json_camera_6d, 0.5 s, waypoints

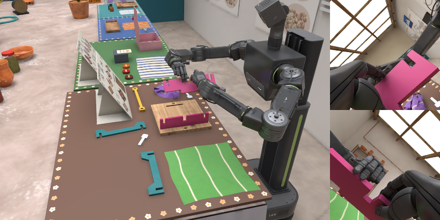R 93 -145 1391, 18 95 -23, 9 -25 -96, 5, tips 13 29 105, 20 47 106, 5 47 106, -8 34 50, -18 33 45. L 162 -134 1385, -13 25 96, 18 96 -22, 73, tips 13 4 105, 20 -82 106, 6 -81 106, -9 -36 47, -18 -35 43. Base. Camera 851, -2 -85 -52
{"right": {"position": [0.093, -0.145, 1.391], "rotation": [0.978, -0.156, 0.136, 0.093, -0.253, -0.963], "gripper": 0.005, "thumb": [0.013, 0.029, 0.105], "index": [0.020, 0.047, 0.106], "middle": [0.005, 0.047, 0.106], "ring": [-0.008, 0.034, 0.050], "little": [-0.018, 0.033, 0.045]}, "left": {"position": [0.162, -0.134, 1.385], "rotation": [0.977, -0.140, 0.163, 0.175, 0.959, -0.222], "gripper": 0.073, "thumb": [0.013, 0.004, 0.105], "index": [0.020, -0.082, 0.106], "middle": [0.006, -0.081, 0.106], "ring": [-0.009, -0.036, 0.047], "little": [-0.018, -0.035, 0.043]}, "base": [0.000, 0.000, 0.000]}

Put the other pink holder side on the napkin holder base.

{"right": {"position": [0.093, -0.145, 1.391], "rotation": [0.978, -0.156, 0.136, 0.093, -0.253, -0.963], "gripper": 0.000, "thumb": [0.014, 0.045, 0.100], "index": [0.018, 0.040, 0.103], "middle": [0.005, 0.040, 0.102], "ring": [-0.008, 0.035, 0.048], "little": [-0.018, 0.034, 0.044]}, "left": {"position": [0.162, -0.135, 1.385], "rotation": [0.976, -0.145, 0.160, 0.179, 0.958, -0.222], "gripper": 0.080, "thumb": [0.013, 0.009, 0.104], "index": [0.020, -0.084, 0.106], "middle": [0.006, -0.086, 0.106], "ring": [-0.009, -0.036, 0.047], "little": [-0.018, -0.034, 0.044]}, "base": [-0.001, 0.001, -0.001]}
